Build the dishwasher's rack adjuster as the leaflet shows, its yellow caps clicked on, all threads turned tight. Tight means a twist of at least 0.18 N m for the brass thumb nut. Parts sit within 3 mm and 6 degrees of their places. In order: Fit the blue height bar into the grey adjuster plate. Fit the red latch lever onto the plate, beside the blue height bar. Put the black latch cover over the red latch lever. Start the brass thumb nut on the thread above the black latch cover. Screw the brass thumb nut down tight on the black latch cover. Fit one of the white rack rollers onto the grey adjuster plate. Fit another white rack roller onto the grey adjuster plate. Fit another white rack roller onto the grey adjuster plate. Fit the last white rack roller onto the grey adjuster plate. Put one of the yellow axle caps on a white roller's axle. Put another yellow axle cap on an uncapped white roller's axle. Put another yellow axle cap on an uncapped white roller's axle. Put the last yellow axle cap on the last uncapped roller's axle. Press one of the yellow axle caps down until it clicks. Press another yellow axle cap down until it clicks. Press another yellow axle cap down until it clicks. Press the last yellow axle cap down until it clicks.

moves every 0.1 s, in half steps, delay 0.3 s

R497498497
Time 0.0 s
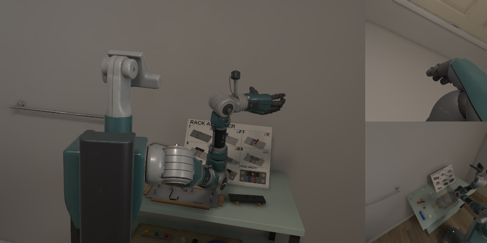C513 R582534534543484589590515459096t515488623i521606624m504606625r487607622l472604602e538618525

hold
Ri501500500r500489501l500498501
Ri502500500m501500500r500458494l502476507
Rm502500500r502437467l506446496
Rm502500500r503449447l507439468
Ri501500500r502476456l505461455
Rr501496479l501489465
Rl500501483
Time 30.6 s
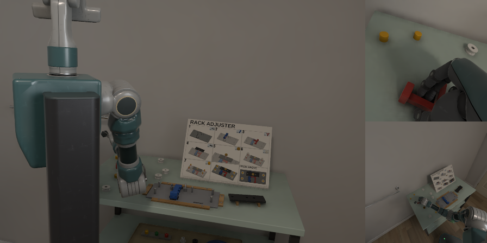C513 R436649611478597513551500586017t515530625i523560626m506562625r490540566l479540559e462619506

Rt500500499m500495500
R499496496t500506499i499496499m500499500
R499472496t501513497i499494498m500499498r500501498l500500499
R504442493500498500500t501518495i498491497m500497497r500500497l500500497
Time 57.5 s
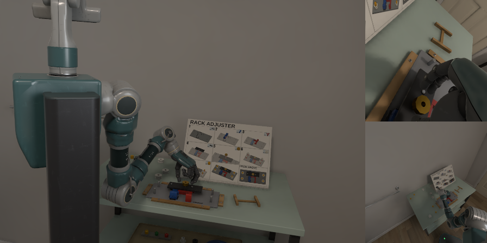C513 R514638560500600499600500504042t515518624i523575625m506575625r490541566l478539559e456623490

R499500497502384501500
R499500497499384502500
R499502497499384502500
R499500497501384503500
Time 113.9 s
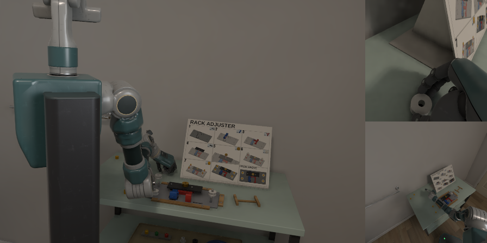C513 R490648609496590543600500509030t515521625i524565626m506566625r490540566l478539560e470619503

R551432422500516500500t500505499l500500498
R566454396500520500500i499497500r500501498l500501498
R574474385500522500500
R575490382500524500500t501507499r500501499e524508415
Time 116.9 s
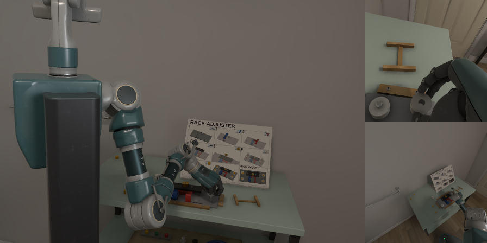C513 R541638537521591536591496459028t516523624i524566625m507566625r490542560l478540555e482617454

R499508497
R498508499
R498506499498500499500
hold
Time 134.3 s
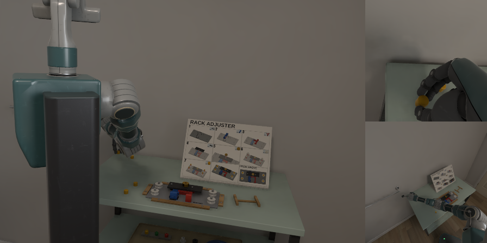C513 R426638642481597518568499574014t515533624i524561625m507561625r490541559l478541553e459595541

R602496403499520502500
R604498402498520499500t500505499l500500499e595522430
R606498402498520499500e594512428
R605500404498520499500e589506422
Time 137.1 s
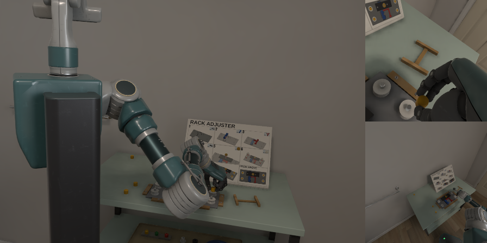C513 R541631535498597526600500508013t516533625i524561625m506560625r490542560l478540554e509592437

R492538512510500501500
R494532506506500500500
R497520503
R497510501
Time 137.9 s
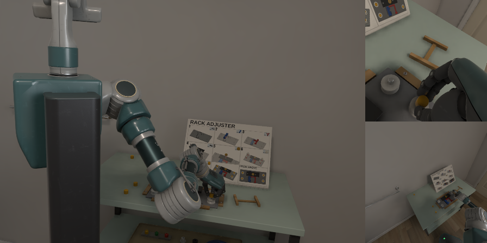C513 R541640537498595533600499509013t516533625i524561625m506560625r490542560l478540554e504596437

hold
Rt499504499m501499500
hold
hold
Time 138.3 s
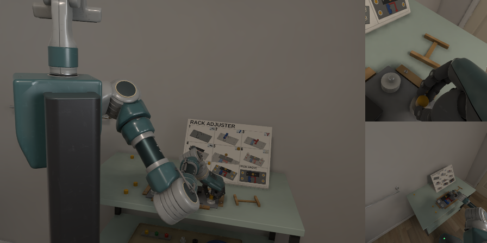C513 R541641538498594533600499509013t516533625i524561625m506560624r490542560l478540554e503597437

hold
Rt499505498i499497499
Rt500503499i500499499
R497502501t500501500i500499500m500499500
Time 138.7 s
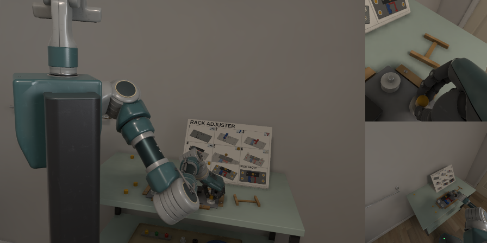C513 R541641537498594533600499509013t515533625i524561625m507561625r490542560l478540554e503597437

R497504501t500499500i500501500m500501500
Rt500498500i500502500m500502500
Rt500498500i500503500m500503500
R496496501t500497500i500504500m500504501
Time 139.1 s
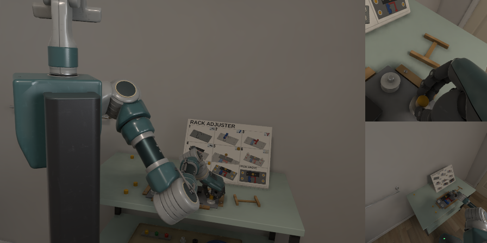C513 R541641537498595533600499509014t515532625i524561625m507560625r490542560l478540554e503597437

R492484504502498501500t500493500i500508500m500511501r500500502l500500502e512492502
R484462516504496501500t500488500i500512500m500517501r500498503l500499503
R467452537508490501500t500489500i500511500m500512500r500498503l500499504
R439458568515482501500r500499503l501499503e510512533
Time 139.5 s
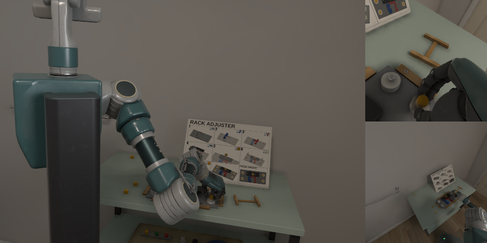C513 R540641537498595533600500509020t515529625i524564625m507563625r490542560l478540554e503597437

R417472591520474503500e508520547
R409484603522472505500r500500502e505528556
R409494603521472507500l500500501e499532561
R409496603521472507500e497530566
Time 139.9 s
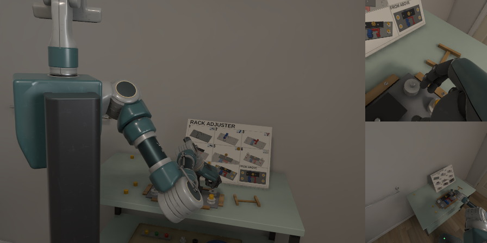C513 R532633548494592539598499518044t514518625i524576625m507577625r490540564l479539559e505597440

R407498604519470506500e499526573
R407500604515470507500e502522583
R409500603511470506500e505518592
R409498603505472504500e504512602
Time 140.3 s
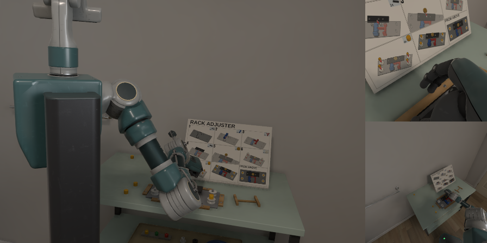C513 R511632573479584550592499540045t515517625i524577625m507577625r490540566l479539560e506605456

R408498604502472501500e503506613
R408498606499472497500e500498622
R408500604494472494500
R408500604490472491500
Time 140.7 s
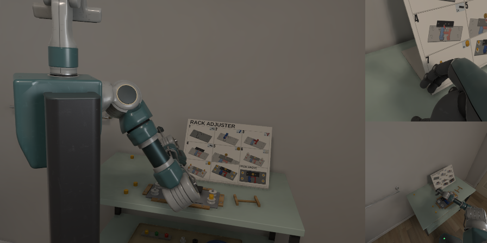C513 R494632592467581549583500556045t515517625i524577625m507577625r490540566l479539560e506608471

R408500606487472487500
R408498606485472482500
R408498606486470479500e439462638
R407500604486472479500e423458630
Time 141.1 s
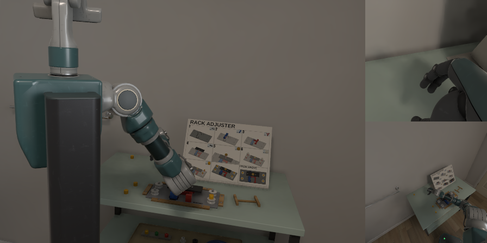C513 R476633614462584538570499571045t515517625i524577625m507577625r490540566l479539560e504607497

R410504599486474479500
R415510592488476479500
R427516575491478482500
R446526549496486488500
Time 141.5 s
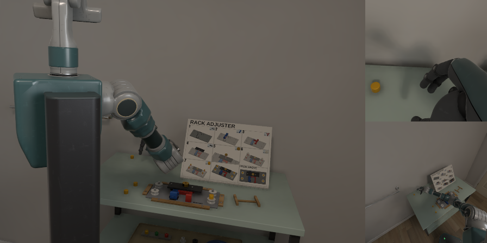C513 R457634637468593521554500584045t515517625i524577625m507577625r490540566l479539560e492600525

R466526527498492493500
R483516507
hold
hold
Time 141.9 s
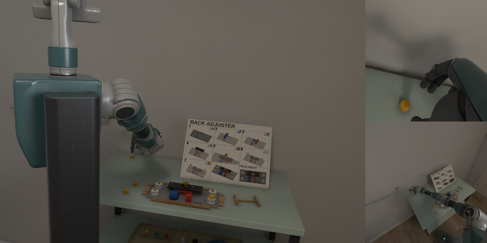C513 R444639651476596511543500590045t515517625i524577625m507577625r490540566l479539560e473592543

hold
R492514497t500506500i500495500m500496500
R487530500
R485538499i500495500m500496500
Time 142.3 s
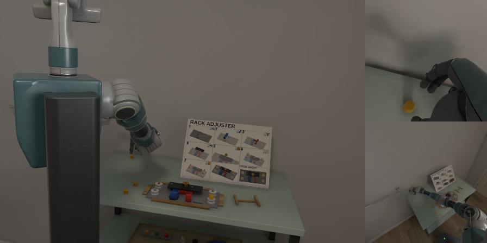C513 R443640652477597511542500591045t515517625i524577625m507577625r490540566l479539560e470591544

R487534500t500505500i500495500m500496500
R492526499t500504500i500495500m500496500
R494516498t500505500i500495500m500496500
R497508497t500505500i500495500m500496500
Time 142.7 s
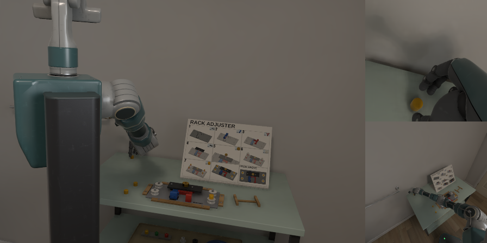C513 R441647652477597511542500591034t515523625i524571625m507572625r490540566l479539560e466591545

R499502496t500505500i500495500m500496501
Rt500505500i500495500m500496501
Rt500505500i500495500m500496500
Rt500505500i500495500m499495500
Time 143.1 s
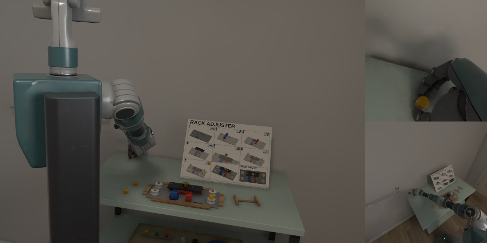C513 R440649653477597511542500591024t515528625i524565625m507568625r490540566l479539560e465590545

Rt500505500i500495500m499495500
Rt500500499i499500500m500495500
Rm500495500
R500498494t501505499i499497499m500499500
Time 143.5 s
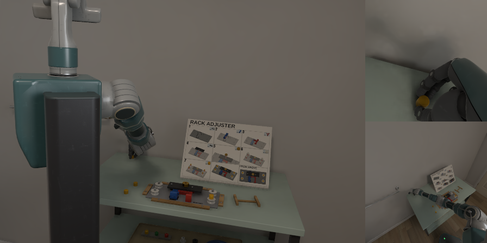C513 R440649653477597512542499591014t515533625i524560626m506564625r490540566l479539560e464590545

R501476492t501510498i500494499m500499499r500501498l500501498
R508448488500502500500r500500497l501500497
R532426466500510500500t500507499i499496499
R561428438500518500500r500500497l500500498
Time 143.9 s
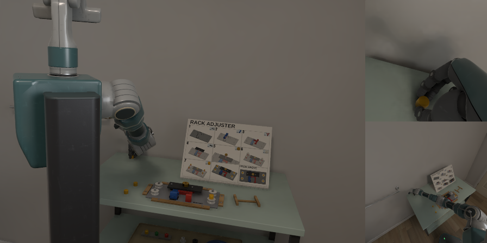C513 R440648652477597511542500591013t515533625i524559626m506562626r490540565l479539559e465591545

R583450416499524502500m499497499l500501498e599528444
R594472407499526502500t502507498i499496499e599524436
R597490404499528502500r499501498l500501498e593520430
R597496404500528500500e586516425
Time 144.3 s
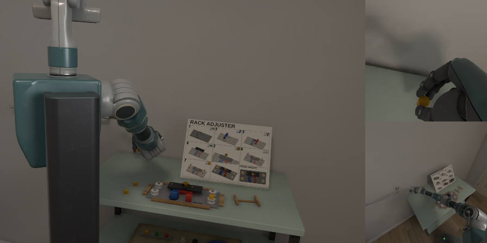C513 R448635644478597513550499587012t514534625i524559626m507563625r491540562l479539556e475594540

R598500402498528499500i499495498e580510423
R598500402498528499500r500501499e575504421
R598498402497530501500e568500417
R600498402499530502500e560498415
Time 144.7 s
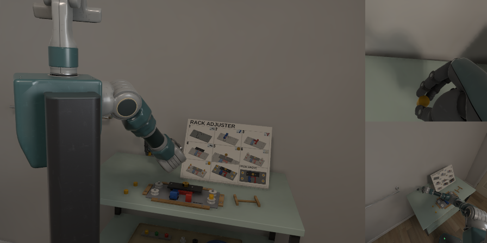C513 R468633625481596518566499576012t514534625i524559626m506563625r490541560l478541554e495599525

R599500404500530500500e553498410
R599500404498528499500
R598500402498528499500
R598500402500530500500
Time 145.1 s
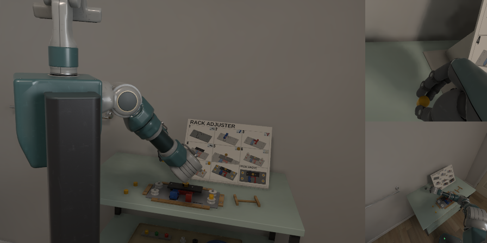C513 R488632605484596521580500561012t514534625i524559626m506562625r490542559l478541554e509599507

R600500402500530500500e519496403
R599500404498530499500e514492406
R599500404498528499500e507492410
R597502404498530499500e498494411
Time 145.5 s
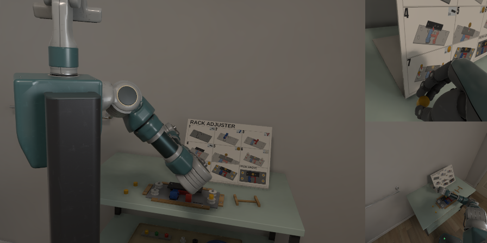C513 R508632586489596524590500543012t514534625i524559626m506562625r490542559l478541554e516600487

R597502406500528500500e494492416
R590500412500528500500e493490426
R575500428499522497500e494490443
R554500446499516497500e494492462
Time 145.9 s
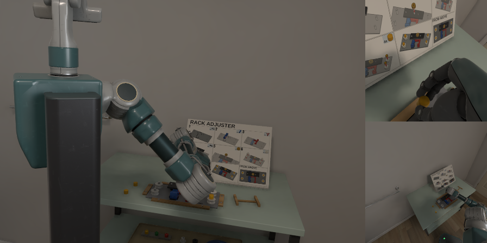C513 R529631566494597525597500524012t514534625i524559626m506562625r490542559l478541554e517598467

R528502471500510500500e496496482
R507500492500504500500
hold
Rt500507498i500496499
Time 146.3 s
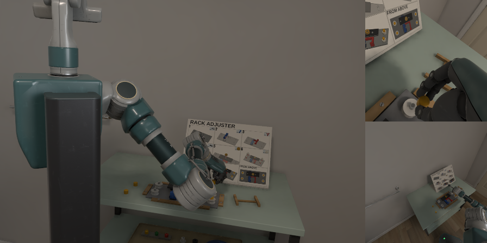C513 R544631551497597526600500509012t514534625i524559626m506562625r490542559l478541554e515596453

hold
hold
R497500501
R497500503t501505498i499497499
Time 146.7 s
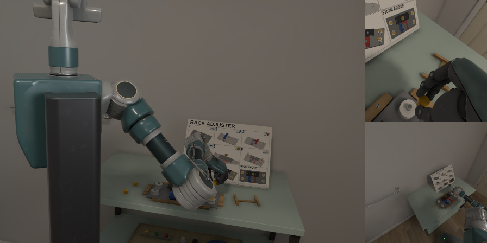C513 R544631551498597526600500509012t514534625i524559626m506562625r490542559l478541554e515596454

hold
Rr500500501
hold
hold
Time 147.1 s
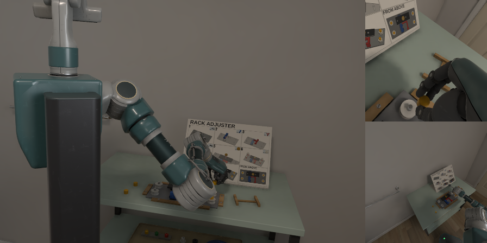C513 R544631552498597526600500509012t514534624i524558626m506563625r490542559l478541554e515596454

R495512509506500500500
R493526515514498503500
R494532513512498502500
R496530507508500501500
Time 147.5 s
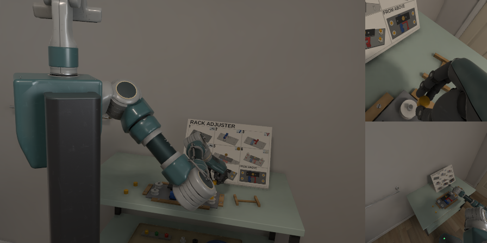C513 R544632552498597526600500509012t514534624i524558626m506563625r490542560l478541554e515596454

R497520503
R497510501
R498506499
R498510499
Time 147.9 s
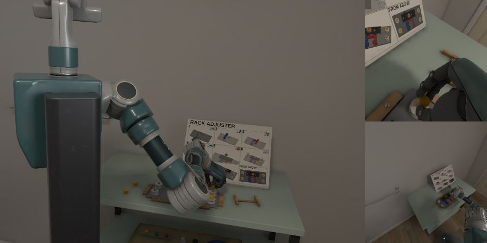C513 R543638555497594533600500510012t514534624i524558626m506562625r490542560l478540554e511600453

R498510499t502506499l500500501
R497510501
hold
hold
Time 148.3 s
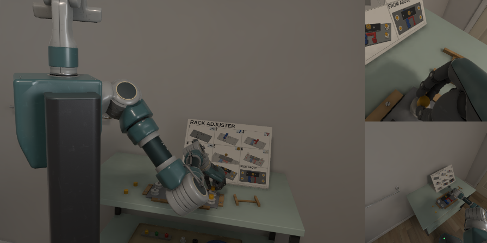C513 R543640555497594534600500509012t514534624i524558626m506562625r490542560l478540554e510600453

hold
R496500499t501503500i500498500m500499500
Rt500500499i500499500m500499500
R498502499t500499500i500501500m500501500
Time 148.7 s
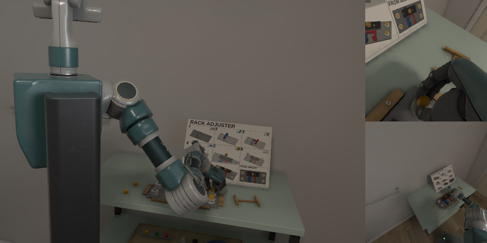C513 R543641555497594534600500509012t514534625i524559626m506562625r490542560l478540555e510601453

Rt500498500i500502500m500502500
R497496501t500498500i500503500m500503500
R496488501500498500500t500497500i500503500m500503500
R487470502502494501500t501492500i499509500m500508500r500500502l500500501e514486496
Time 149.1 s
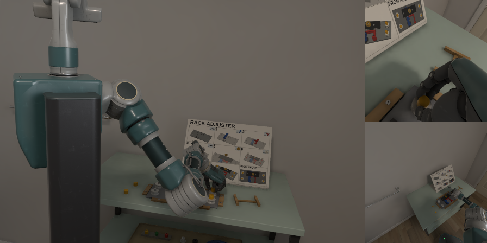C513 R543641555497594534600500509014t514533625i524559626m506563625r490542560l478541555e510601453

R472456501504488501500t501487500i499514500m500513500l501499503e515482488
R437454506512472502500t501487500i499513500m500512500e506482470
R403466512520454504500t500492500m500506500r500500502l501499503e497482457
R383480516521444507500m501500500r500500502l500500502e496482454
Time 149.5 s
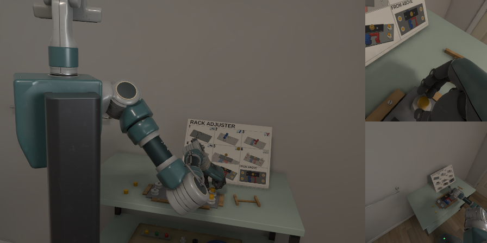C513 R541637555495594534599500512026t514527625i524566626m506569625r490542561l478540555e511600452

R376490518520442509500e505478466
R375498520514440509500r500499501l500500501
R375500520507440504500r500499501
R374500524499440497500
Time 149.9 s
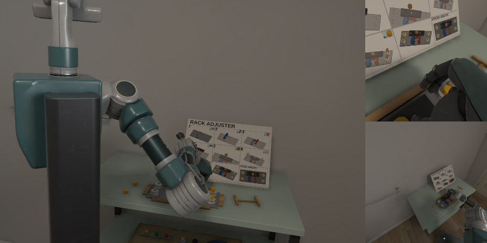C513 R518631559478588542588500548045t515517625i523577626m506577625r490542564l479539559e511595443

R370500524494440492500r500499501
R369502526489440484500e559474595
R370504524487442477500e553478619
R379512523489446475500e536486626
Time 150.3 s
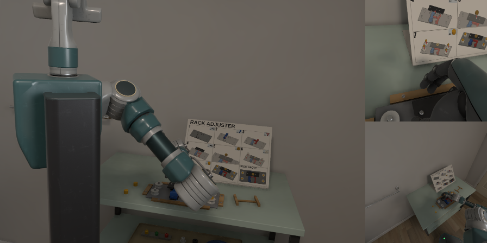C513 R496631563464588532565499576045t515517625i523577626m507577625r490541565l479539560e516591446

R393518519491452476500
R420528511496468482500
R449532506499482489500
R475522500499492497500
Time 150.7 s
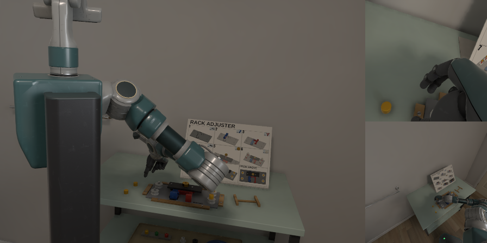C513 R470633567469594510529499596045t515517625i523577626m507577625r490540566l479539560e526588468

R492506499
hold
hold
hold
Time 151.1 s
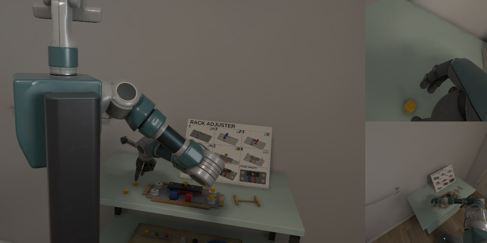C513 R461639568475597505517500598045t515517625i523577626m507577625r490540566l479539560e525590480

hold
R499500497
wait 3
R494514500t500506500i500493500m500495500
R487530500
R485538499t500506500i500493500m500495500
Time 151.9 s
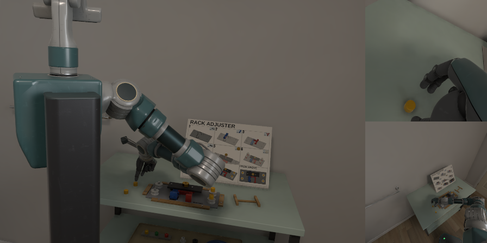C513 R461639568474597505518500598045t515517625i523577626m507577625r490540566l479539560e525590480

R487536500t500505500i500492500m500495500
R489528501t500505500i500492500m500495500e491510503
R492520499t500505500i500492500m500494500
Rt500506500i500492499m500494500
